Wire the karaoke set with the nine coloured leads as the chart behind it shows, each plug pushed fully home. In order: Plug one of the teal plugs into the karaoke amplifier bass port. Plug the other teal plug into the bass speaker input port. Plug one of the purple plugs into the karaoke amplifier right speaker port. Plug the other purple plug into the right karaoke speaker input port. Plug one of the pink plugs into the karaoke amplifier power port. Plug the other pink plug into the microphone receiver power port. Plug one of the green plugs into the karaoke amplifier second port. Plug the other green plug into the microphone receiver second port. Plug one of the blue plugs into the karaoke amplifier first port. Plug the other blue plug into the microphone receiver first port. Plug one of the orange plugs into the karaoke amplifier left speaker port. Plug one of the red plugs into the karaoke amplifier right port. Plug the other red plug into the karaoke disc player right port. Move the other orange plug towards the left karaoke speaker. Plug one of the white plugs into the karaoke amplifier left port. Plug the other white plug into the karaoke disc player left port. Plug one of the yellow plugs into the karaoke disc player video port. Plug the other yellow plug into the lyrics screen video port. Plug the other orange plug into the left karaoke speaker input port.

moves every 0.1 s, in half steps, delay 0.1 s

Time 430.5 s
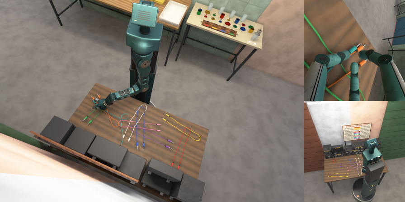C562 R414831415435561545524460589023t500480653i517510653m483510653e513783437

R515514504505512507500
hold
R502502500
hold
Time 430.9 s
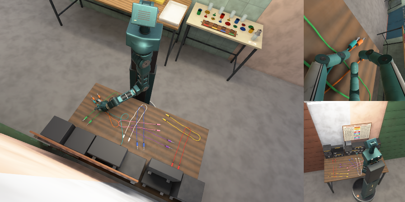C562 R417834416436556553533459585023t500480653i517510653m483510653e513783438

hold
R483500507495504495500
R466502513493506491500
R460504514490506489500
R462506514490506489500
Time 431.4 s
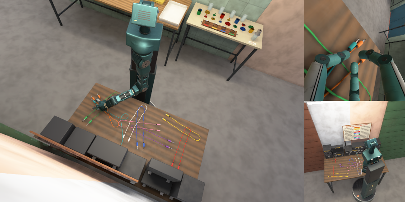C562 R412835418440560552534460585023t500480653i517510653m483510653e509783434

R468510515
R478518515
R489522510
R495522505
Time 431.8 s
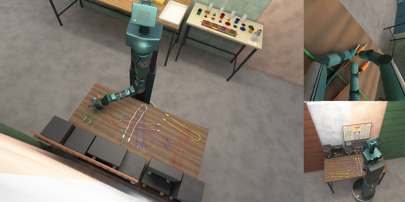C562 R407837421444564552534462586023t500480653i517510653m483510653e505783432

R498518502
R500512500
hold
hold
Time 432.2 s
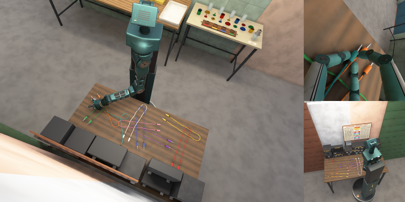C562 R406840421443564551535462586022t500481652i517510653m483510653e504783432

Rt500502501i497498500m502499500
Rt500504501i495497500m504498500
Rt500504500m504498500
Rt500499500i495497500m505497500
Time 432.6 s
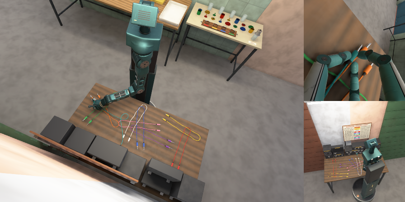C562 R406840421443564551535462586018t500484653i515509653m484509653e504783432

Ri496498500m505497500
Rt500502499i498499499m503498498
Rt500507498i495497497m507496496
Rt500510496i492495494m511494493
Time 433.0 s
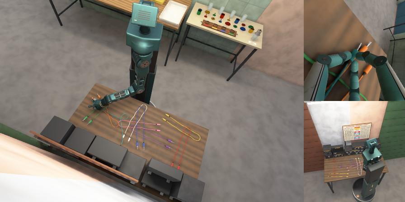C562 R406840421443564551535462586013t500484652i510506652m486508653e504783432

Rt500510496i491495494m512493493
R500498500i494497496
R500492500i496498498
R500482500t500507497i498499500m510494495
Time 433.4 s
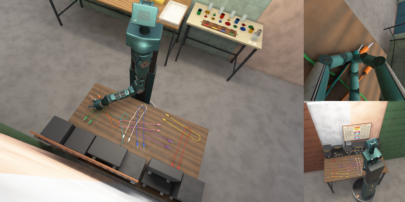C562 R406840421443564551534462586006t500486652i504502648m487508652e504783432

R500472500t500506498i501500501m508495496
R500466500
R500466500t500506497
R500478502t500504498i503502502m505497498
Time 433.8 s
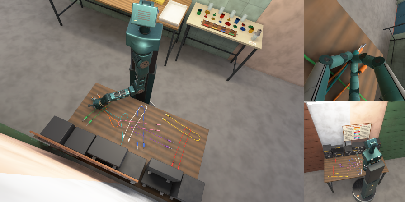C562 R406835421443564551534462586006t500486653i504502648m487507652e505783432

R500492502
R500498500
hold
R498500502500502500500
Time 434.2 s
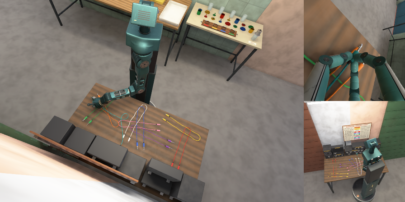C562 R406832421443564551534462586008t500486652i506504650m487508653e505783433

R490502518500506500500
R481502533500512500500
R475504538500514500500
R479508533500512500500
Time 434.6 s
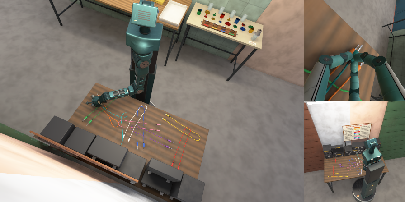C562 R403833426447564555540462584008t500486652i506504650m487508653e504783432

R485514524500508500500
R492516515
R497514507502502500500
R498512500t500503499m505498498
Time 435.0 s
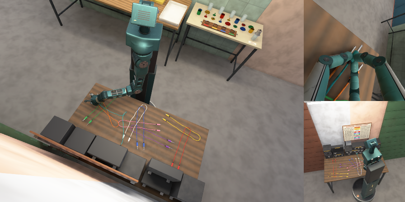C562 R401836431450565557544462581008t500486652i506504650m487508653e500783431

R500518498t500501500m502499499
R500520500t500499500m499500500
R499514504500500502500t500499500i501501500m499501500
R499512508t500498500i502501500m499501500
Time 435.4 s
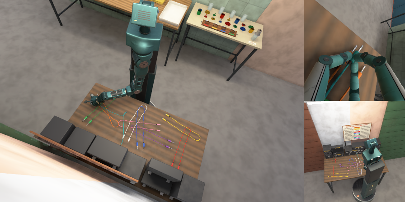C562 R400838431449563558544462581010t500485653i507504650m485509653e499783431

R501510508502500500500t500504499i501500501m505497498
Rt500508497i496498499m509495496
Rt500510496i491495496m513493494
R502506502i489494494
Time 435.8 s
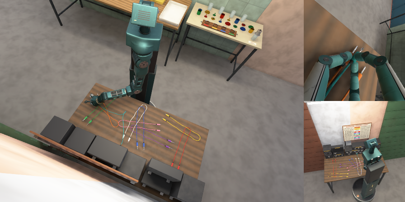C562 R399839431448562558544461581011t500485653i509505652m486508653e499783431

R502502502
R502498502
R500488502
R500478502t500507496i492495495m509495495
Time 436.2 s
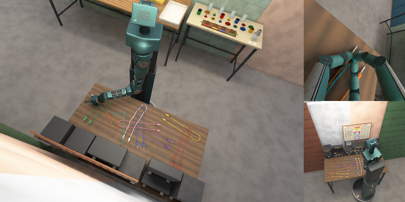C562 R400838432449563558544461581009t500486652i507504651m486508653e500783431

R500470500t500506497i494496496m508496496
R502468500m508496496
R500476500m508496496
Rm508496496
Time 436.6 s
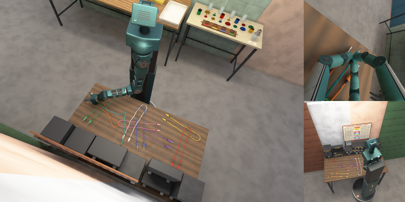C562 R400832432449563558544461581009t500486652i507504651m486508653e500783431

R498498500500502500500
hold
hold
R515502506
